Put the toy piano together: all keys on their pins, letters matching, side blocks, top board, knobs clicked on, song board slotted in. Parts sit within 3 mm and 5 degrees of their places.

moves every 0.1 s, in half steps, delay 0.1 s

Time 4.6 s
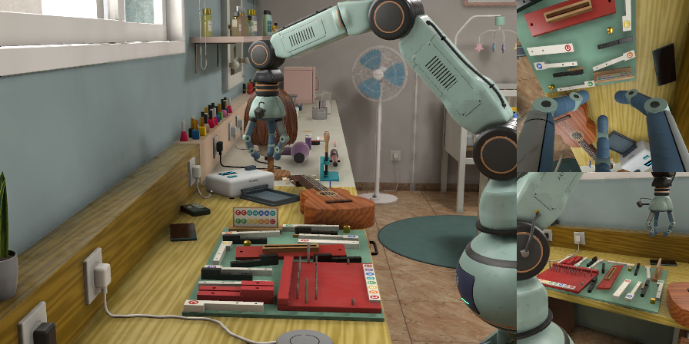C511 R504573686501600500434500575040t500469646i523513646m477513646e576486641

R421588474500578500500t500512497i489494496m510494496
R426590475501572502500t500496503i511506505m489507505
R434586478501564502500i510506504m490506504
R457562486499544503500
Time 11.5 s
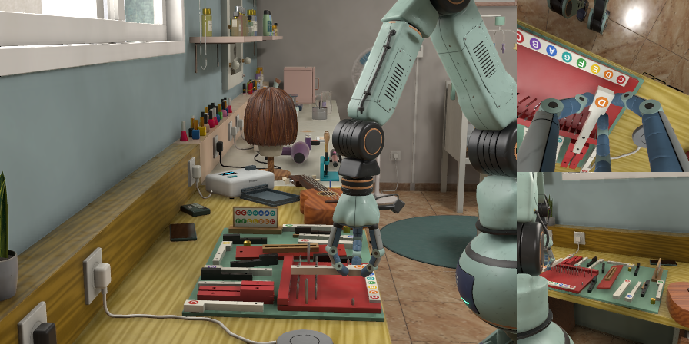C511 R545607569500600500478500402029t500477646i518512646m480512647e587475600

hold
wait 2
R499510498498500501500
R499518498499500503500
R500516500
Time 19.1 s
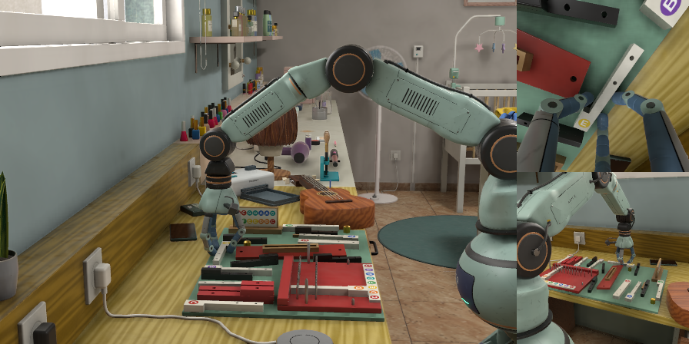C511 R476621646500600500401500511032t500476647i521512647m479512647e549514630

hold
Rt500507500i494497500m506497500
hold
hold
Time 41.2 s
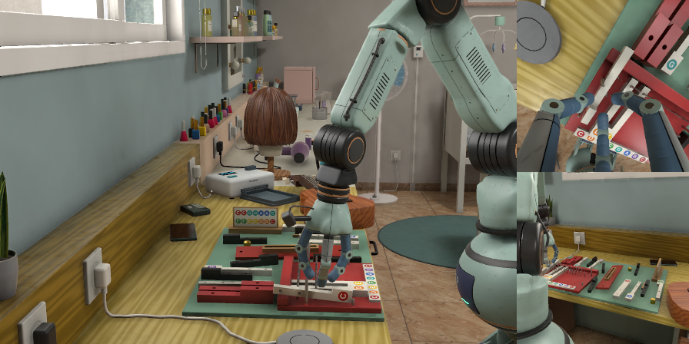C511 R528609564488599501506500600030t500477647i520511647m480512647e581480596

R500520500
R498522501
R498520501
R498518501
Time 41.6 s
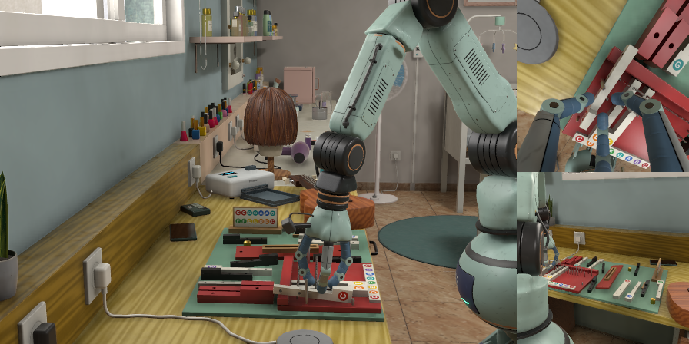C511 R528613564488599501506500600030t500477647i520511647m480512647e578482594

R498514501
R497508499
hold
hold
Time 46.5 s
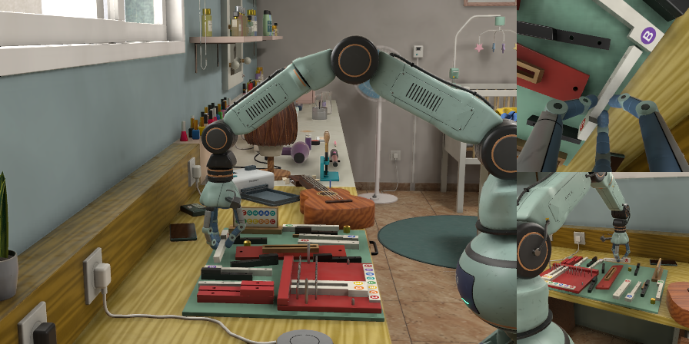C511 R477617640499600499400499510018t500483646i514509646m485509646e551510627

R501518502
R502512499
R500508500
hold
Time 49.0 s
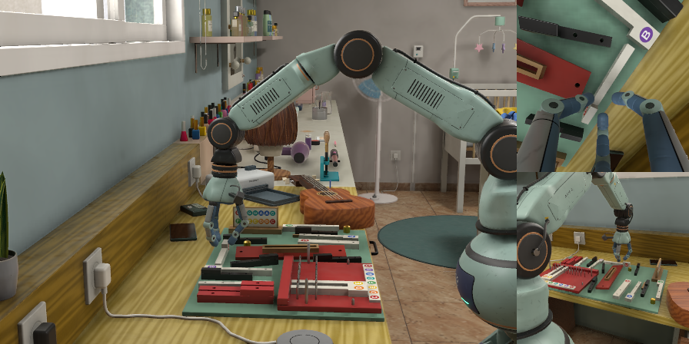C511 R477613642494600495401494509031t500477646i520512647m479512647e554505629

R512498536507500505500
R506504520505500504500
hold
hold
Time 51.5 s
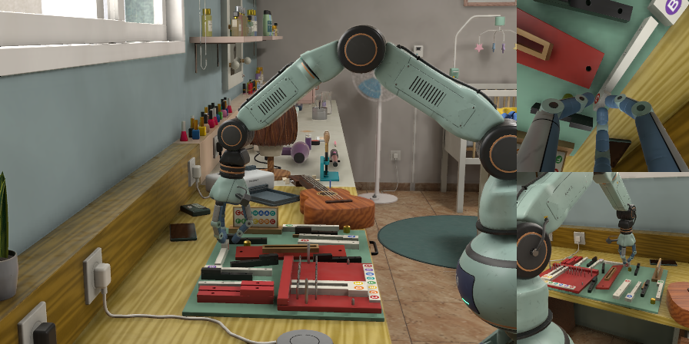C511 R479616649489599501401489509016t500477646i511506646m489505646e556504631

R487504500i503503502m498505502
R487506500i503503502m497504502
R487506500i504502503m499500501
R488506502i504500503m500497500
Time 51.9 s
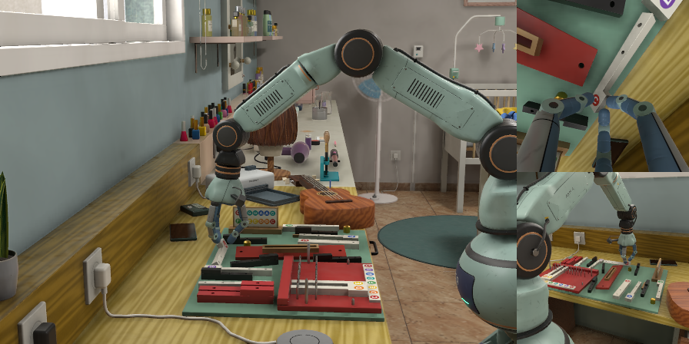C511 R476616650489599501401489509020t500477647i511509646m487510647e554506631

R488504502i502497502m501497499
R489502501i498497499
R488498499i497498498
R493492499
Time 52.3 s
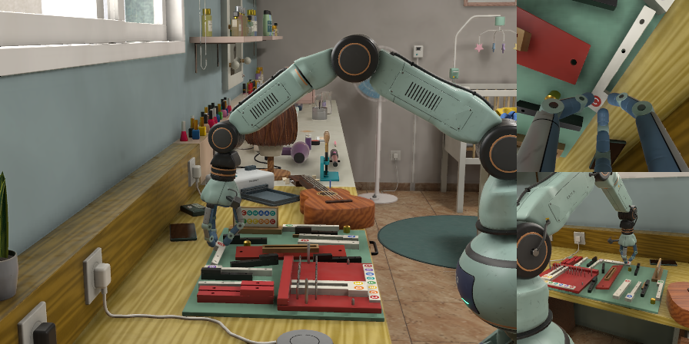C511 R474617650489599501401489509020t500477647i515507649m488507647e553509631

R496484500
R498476501
R500474500
R502480499
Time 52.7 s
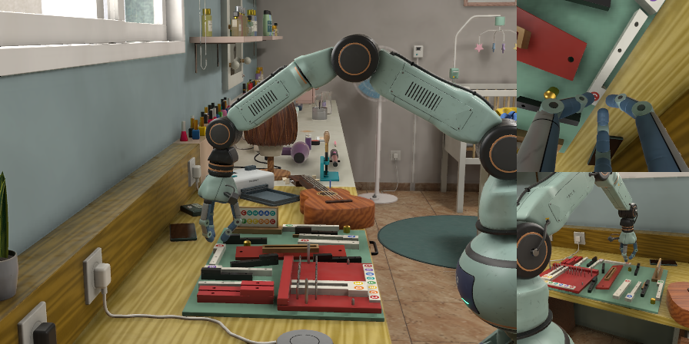C511 R473614650489599501401489509018t500477647i512507647m488507646e553508631

R500488500
hold
R500498500
hold
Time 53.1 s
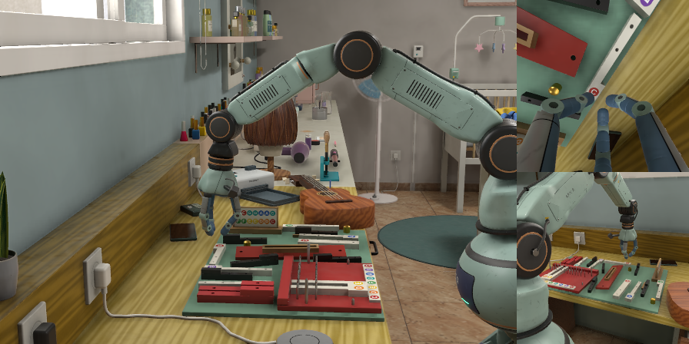C511 R473611650489599501401489509018t500477647i512507647m488507646e554507631

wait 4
R501500497500494496500t500494500i513508499m487507500
R503500492501488493500
R502506483501478488500t500495500i511507500m489506500
R504510478500472487500
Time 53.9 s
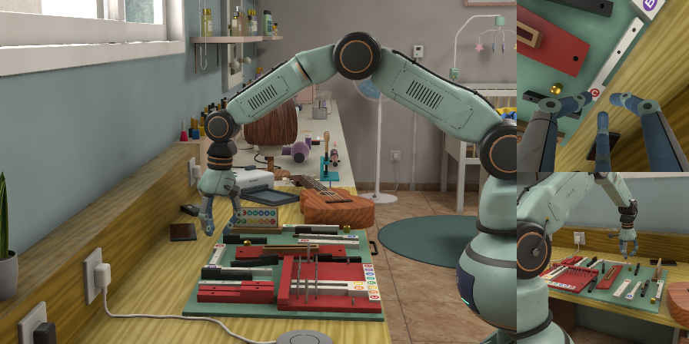C511 R473611649492600501400492505034t500472647i520512646m480512646e553508631

R502516483501476488500
R502518490501484493500
R502514495
hold
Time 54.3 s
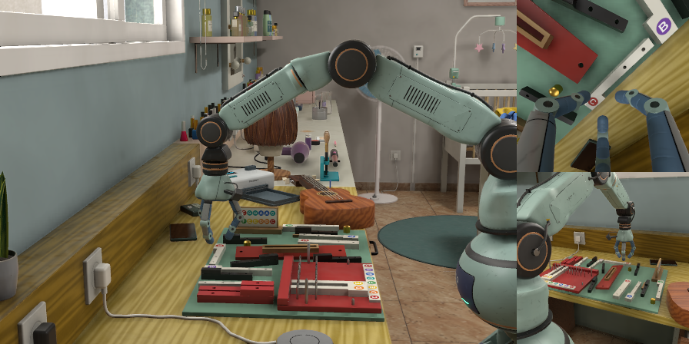C511 R474614645500600501401500488043t500470647i525515647m475515646e550512629

hold
hold
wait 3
R500506500
R500514500
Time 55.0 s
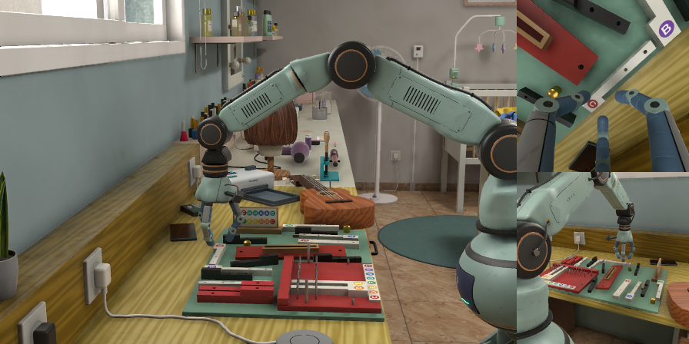C511 R474615645500600500401500487043t500470647i525515647m475515646e550512629

R500520500
R500524500
R500522500
R500518500
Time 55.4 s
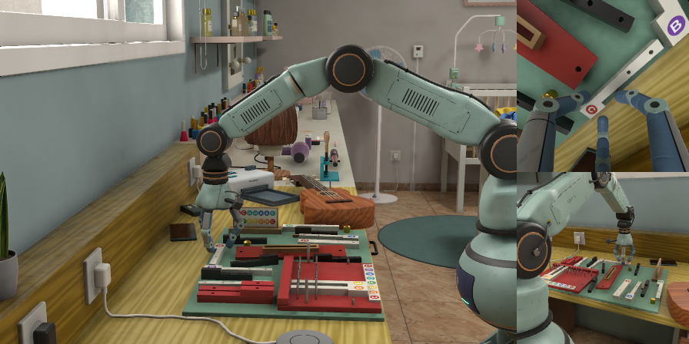C511 R474619645500600500401500487043t500470647i525515647m475515646e549514630

R500512500
R500508500
hold
hold
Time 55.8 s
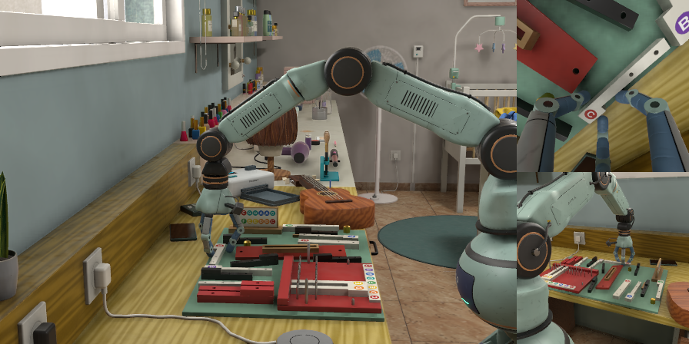C511 R474621645500600500401500487043t500470647i525515647m475515646e549516630

hold
Rt500507500i494497500m506497500
hold
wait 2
Rm501499500
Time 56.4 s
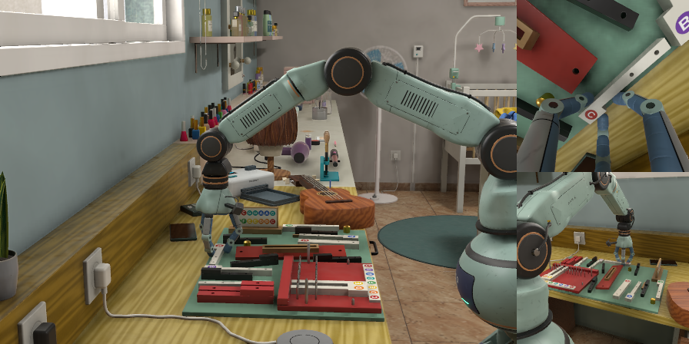C511 R474621645500600500401500487031t500477647i520512647m479512647e548516630

Rt500502500m502498500
Rm502497500
Rt500502499
Rm502497499
Rt500503498m502497498
Rm502497497
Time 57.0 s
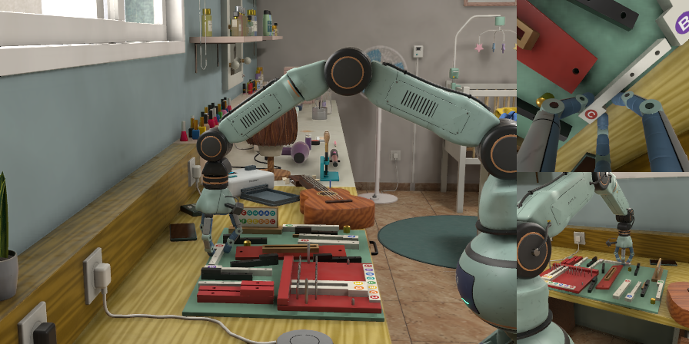C511 R474621645500600500401500487030t500477647i520512647m480511647e549516630

hold
R500498500
R499482498
R503462494498502501500
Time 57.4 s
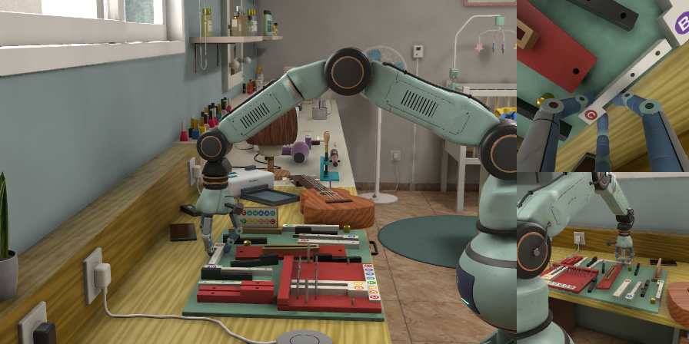C511 R474621645500600500401500487029t500477646i519512647m480511645e549516630

R519438476497514499500
R540424455499526498500
R560442428502538499500
R572474413500548500500
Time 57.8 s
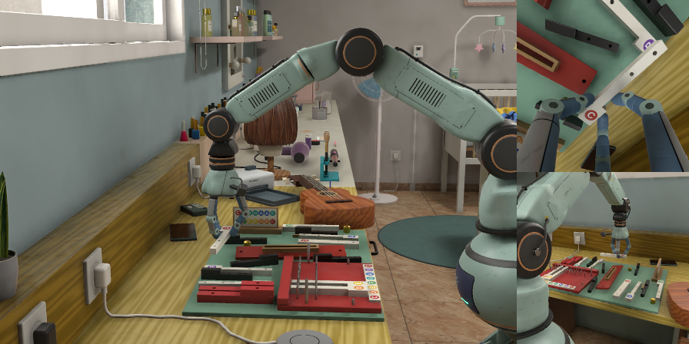C511 R480608638500600500400500501029t500477646i519512647m480511645e554505627

R577492406499554498500
R579498405499554498500
R579500405499552498500
R577500406499552498500
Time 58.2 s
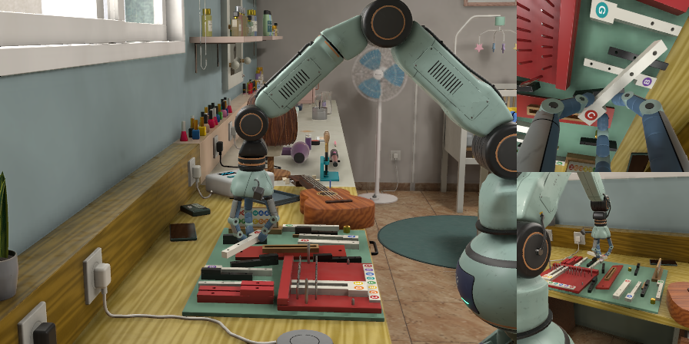C511 R497606617500600501408500540029t500477646i519512647m480511645e565491617

R578500403499554498500
R578500403499554498500
R579500405499554498500
R579500405499554498500
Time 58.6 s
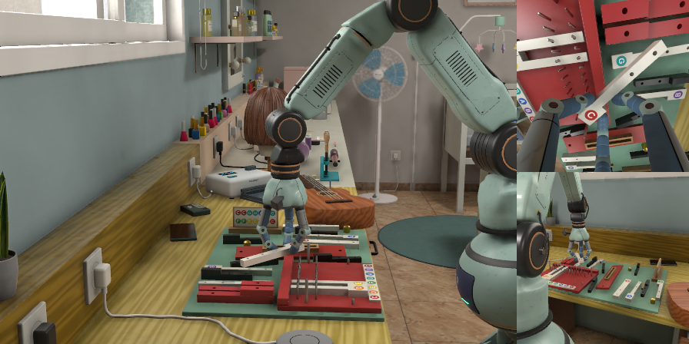C511 R515606596500600501431499573029t500477646i519512647m480511645e574483610

R577500406497554499500
R577500406497554499500
R573500410499550498500
R567502420499544498500
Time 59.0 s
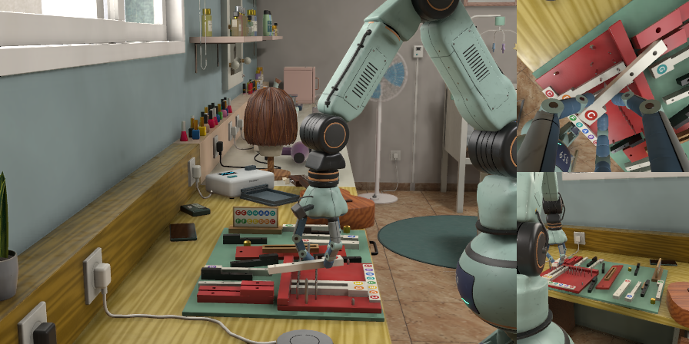C511 R532606576500600501465500594029t500477646i519512647m480511645e582478603

R544510446499532498500
R524516472499518498500
R510512488
hold
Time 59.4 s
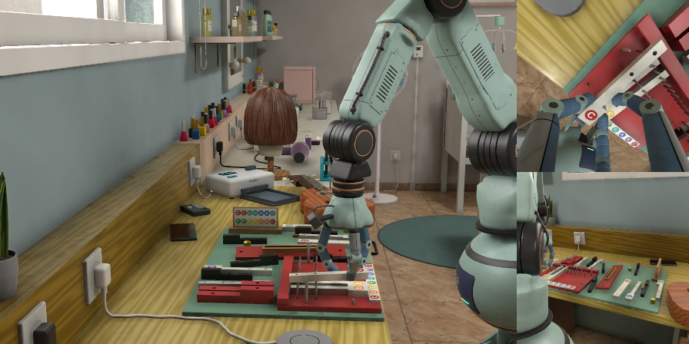C511 R541608566501600501484499599029t500477646i519512647m480511645e584477598

hold
R498500501
hold
hold
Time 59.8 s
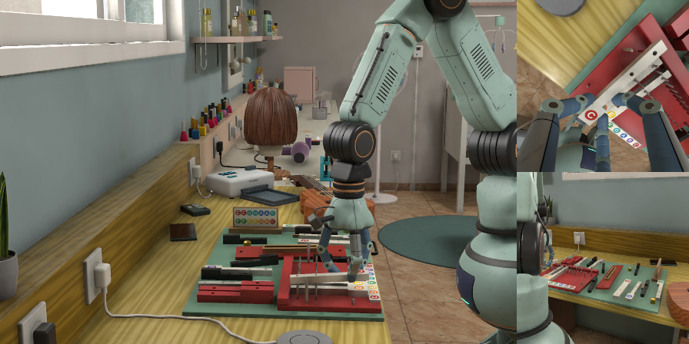C511 R541608566501600500484500599029t500477646i519512647m480511645e584477598

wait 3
R500508500502500508500
R502516499502498512500
R505514497501498511500
R504510498499500507500
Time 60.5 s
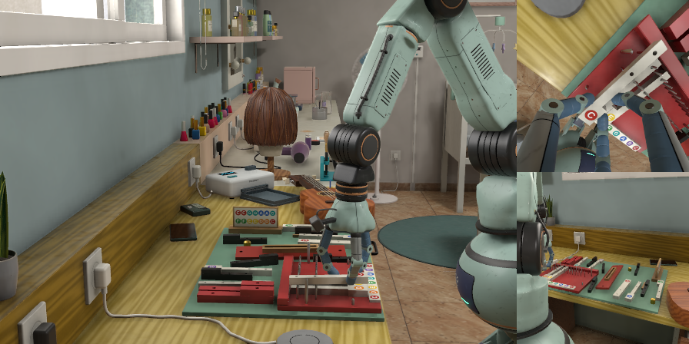C511 R541610566496600501484498599029t500477646i519512647m480511645e584477597

R500508500
R498508501
R500508500
R500508500
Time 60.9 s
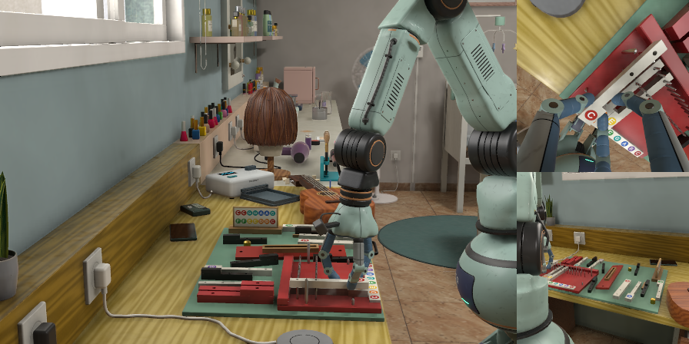C511 R541612565493600501484498599029t500477646i519512647m480511645e584478596

R500512500
R500514500
hold
R500502500
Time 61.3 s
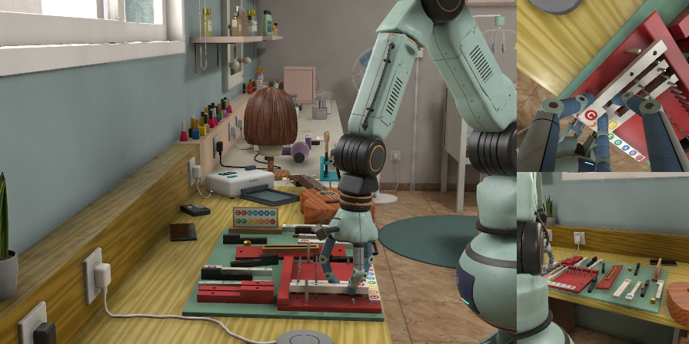C511 R541614565493600501484498599029t500477646i519512647m480511645e582479595

hold
hold
Rt500500501m500500501
Rt500499500m501500500
Rt500498500i502501500m498501500
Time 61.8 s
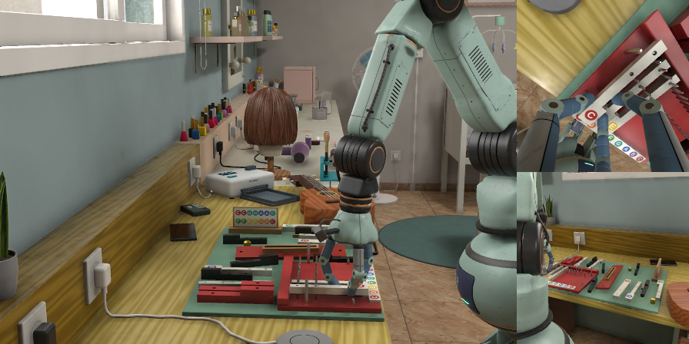C511 R541615565493600501484498599030t500477646i519512647m480511646e582479595

Rt500497499i504502500m497501499
hold
Rt500498500i503502500m498501500
Ri502501500m499501501
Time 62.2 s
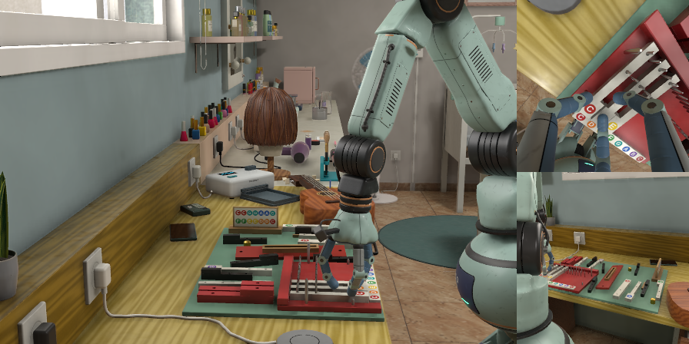C511 R541615565493600501484498599036t500474646i522514647m478513645e582479595

Rt500499501m499501501
Ri501500500m499501501
Rt500499500
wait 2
R499484507500496500500t500504499i496497498m503498499
R499466519502486499500t500514495i482489492m516490493
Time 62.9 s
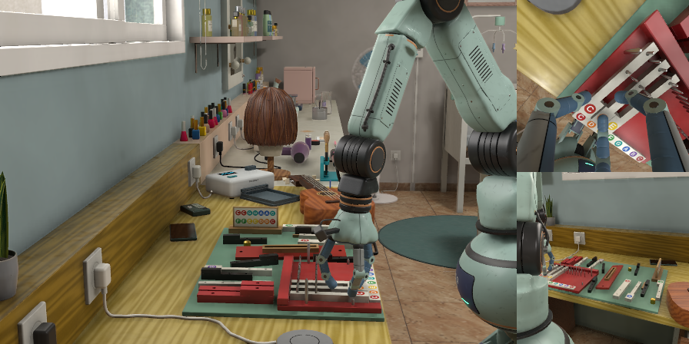C511 R541615565493600501484498599040t500472646i524514647m477514646e582479595

R497452547504466498500t500525488i470482481m530483482
R494448575504448498500t500499502i502501502m498501502
R491464595504434498500
R490486602505428497500
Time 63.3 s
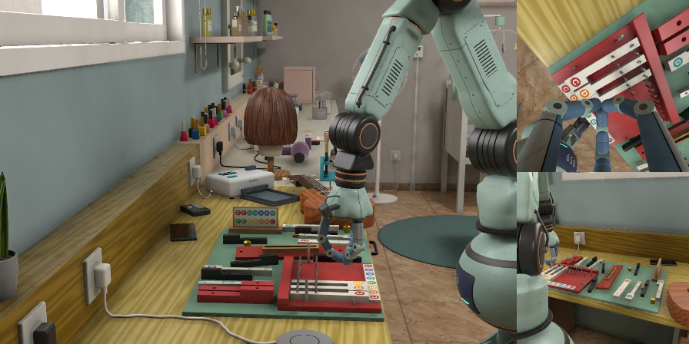C511 R540604578494600500455497589010t500484643i511505641m489505642e589474603

R488498603505426497500
R488500603506424499500
R489500605506424499500
R491500604505426497500
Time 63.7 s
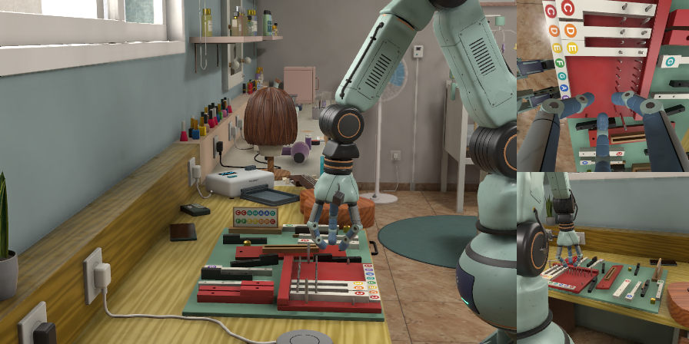C511 R537603601495600500414496551031t500477647i520511646m480511646e592472611

R489500605505424497500
R488502603504424500500
R488500603504426500500
R489500605505424497500
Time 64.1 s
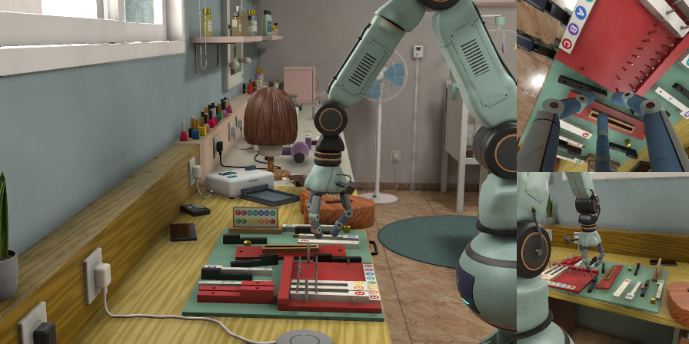C511 R535603623496600499400496497031t500477647i520511646m480511646e591472617

R489500605505424497500
R490502607504424498500
R489500605504424498500
R488500603504424500500
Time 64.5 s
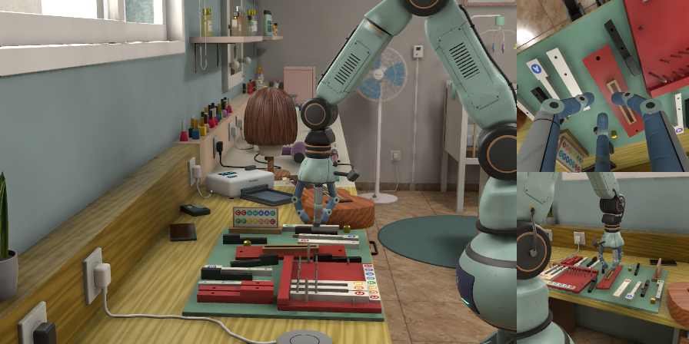C511 R533603646498600499417498444031t500477647i520511646m480511646e588474625

R488502603504424498500
R489506605504426498500
R490522598504430498500
R492538585504436498500
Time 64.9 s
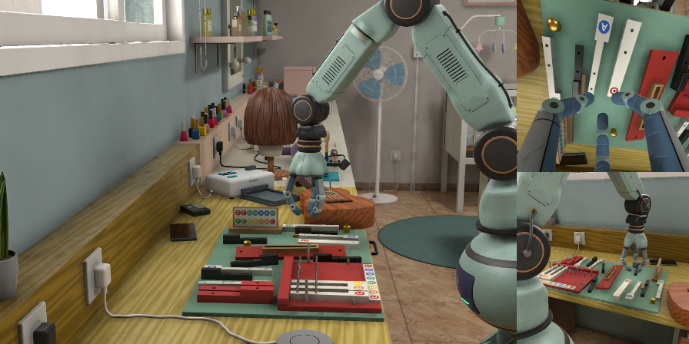C511 R530604669499600499460499408031t500477647i520511646m480511646e583479634

R495538559502456499500
R495530530503478501500
R498518510
hold
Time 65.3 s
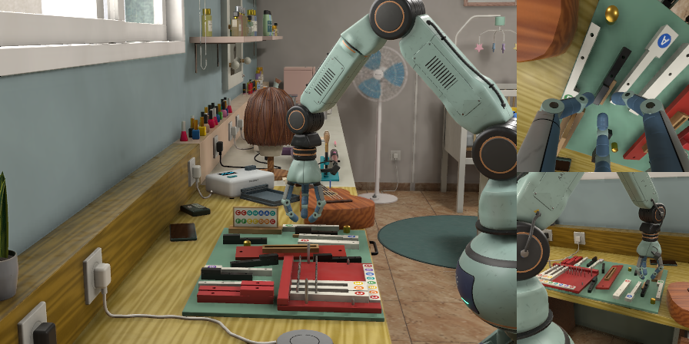C511 R529612680500600500487500401031t500477647i520511646m480511646e577486643

R499500498500500500500
hold
R500500500
hold
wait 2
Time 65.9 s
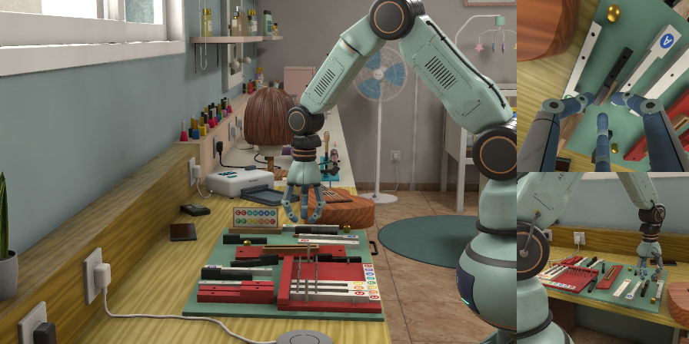C511 R529612680499600500487500401031t500477647i520511646m480511646e577486643

hold
R499506498
R501514497
R501520497
R499522498
R499520498
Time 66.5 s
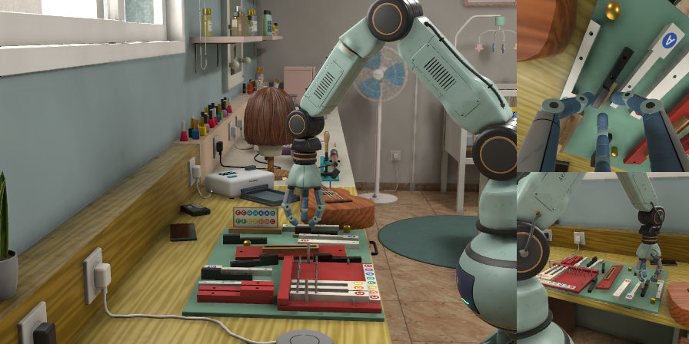C511 R529614680500600500487500401031t500477647i520511646m480511646e576487643

R500516500
R500512500
R500508500
hold
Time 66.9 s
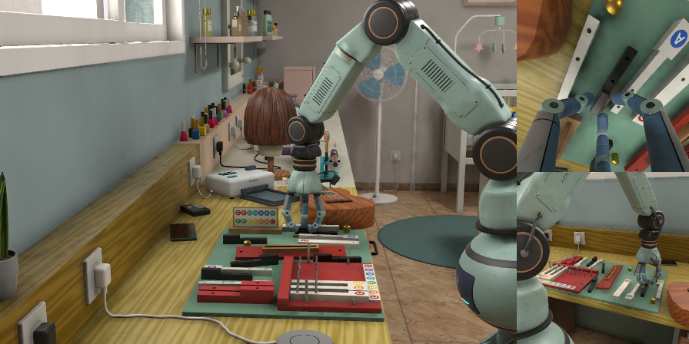C511 R529618679500600500487500401031t500477647i520511646m480511646e574489644

hold
hold
Rt500506500i495497500m506497500
hold
hold
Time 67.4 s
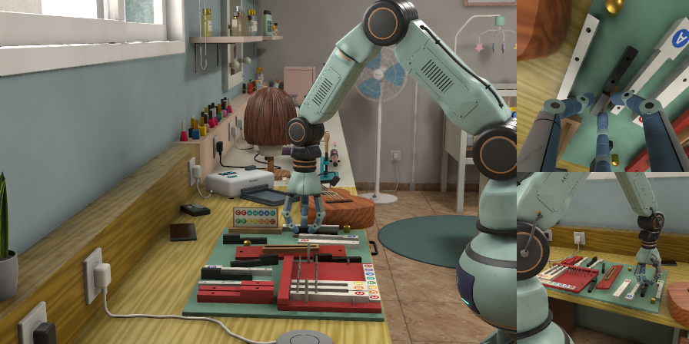C511 R529619679499600500487500401025t500480647i518510646m482510647e574489644

Rm502499500
Rt500503499i497499500m502499500
Rt500504498i496498500m502498499
Rt500505498m502497499
Rt500505498i497497500
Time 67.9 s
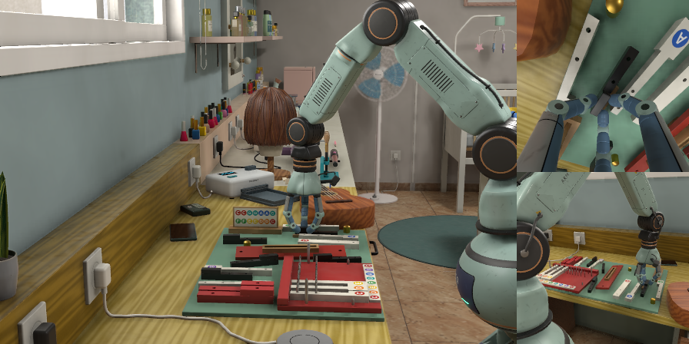C511 R529619679499600500487500401019t500482647i515509647m485509647e574489644

Rt500505498i498496499m502496499
Ri499496498
Ri501496497
hold
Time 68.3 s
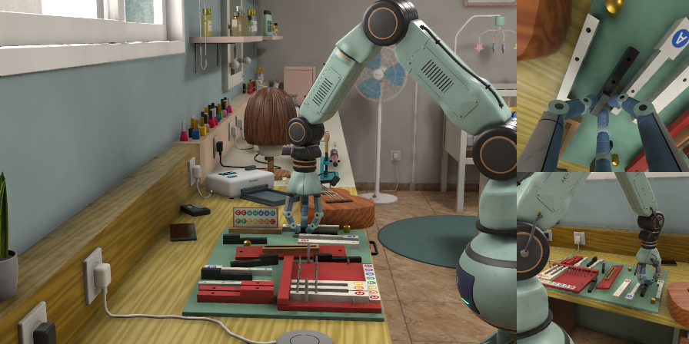C511 R529619679499600500487500401018t500483647i514509647m485509647e574489644

R500498500
R501484497500502500500
R501466488500508500500
R502440465500528500500
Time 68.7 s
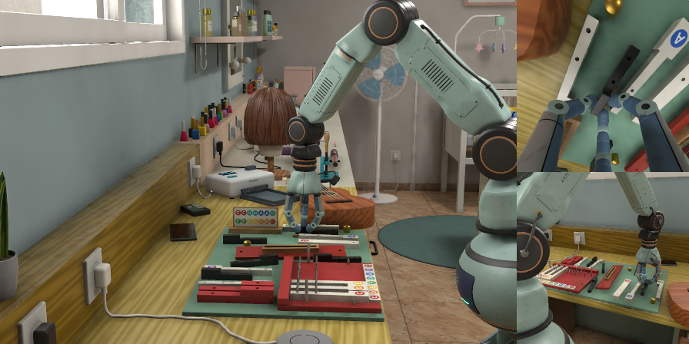C511 R529617679499600500486500401018t500483647i515508645m486509647e574489644

R503422440499548498500
R505438423499562498500
R506468411500570500500
R504488408500574500500
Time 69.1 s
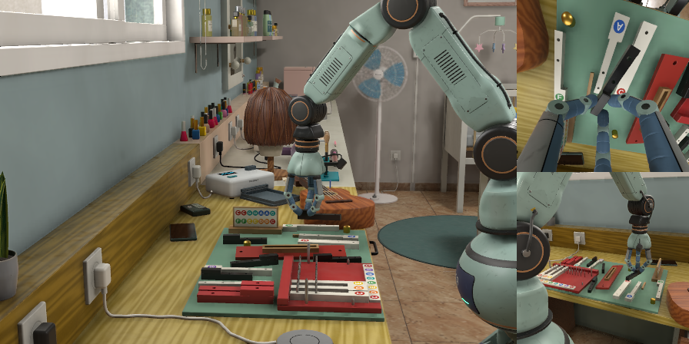C511 R530603668500600500456500410018t500483647i515508645m486509647e582480634

R504496408497574499500
R506500407497576499500
R506500407498578501500
R504500408498576501500
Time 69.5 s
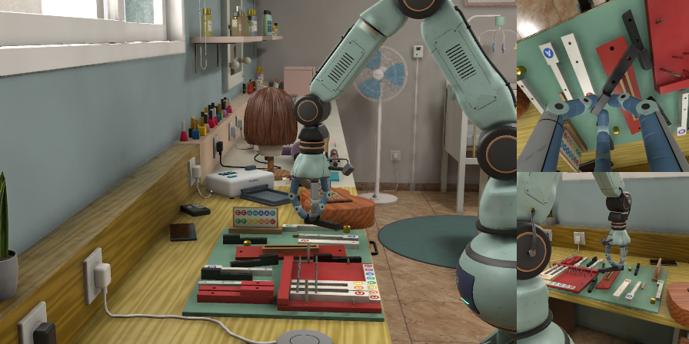C511 R531602647500600501415501448018t500483647i515508645m486509647e586475625

R504500408497576499500
R505500410497576499500
R507502409498576501500
R504500408498574501500
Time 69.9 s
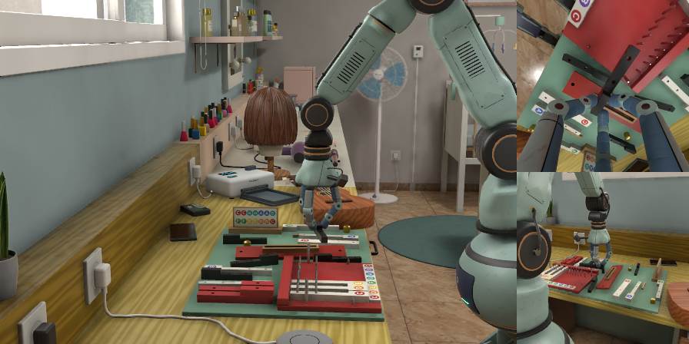C511 R532602627501600501400500503018t500483647i515508645m486509647e589473619

R505500405498576501500
R505500410498576501500
R505500410498576501500
R506500407497576499500
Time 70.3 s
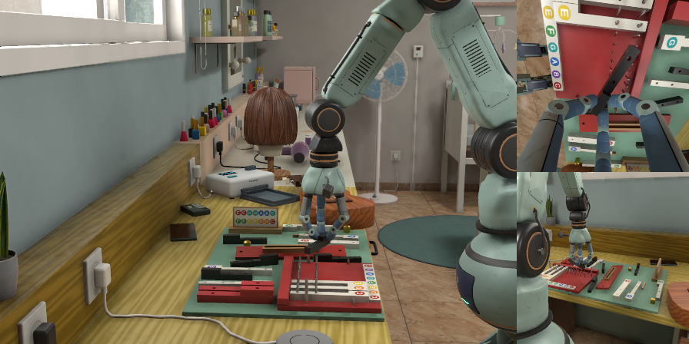C511 R533602607500600502417499556018t500483647i515508645m486509647e590473613

R505500405497576499500
R504500408498576501500
R505502410498576501500
R505506414498572501500
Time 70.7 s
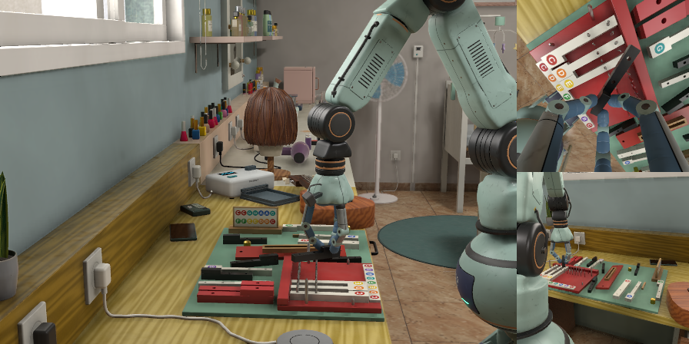C511 R535602586500600501461499592018t500483647i515508645m486509647e588474607

R504510421498564501500
R504518446500544500500
R501522472500524500500
R499516489497510499500
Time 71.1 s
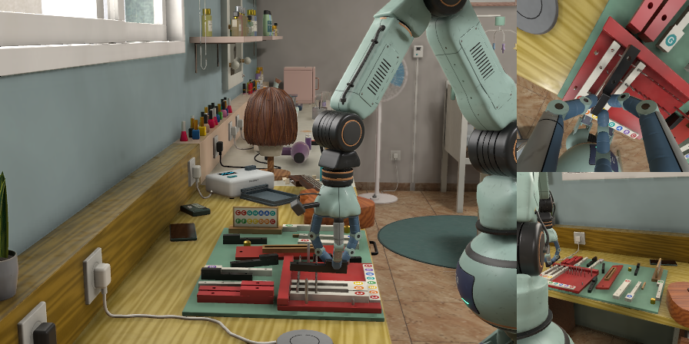C511 R536604570500600502505498600018t500483647i515508645m486509647e585477600

hold
hold
hold
hold
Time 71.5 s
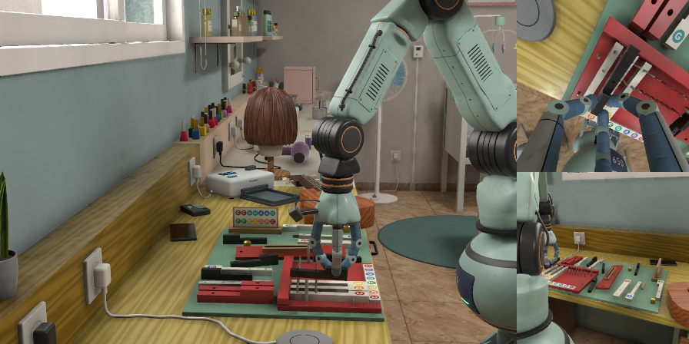C511 R536606569501600501509499600018t500483647i515508645m486509647e583478599

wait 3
R499504503497504495500
R499508503494506489500
R498508501493504490500
R497508499495502496500
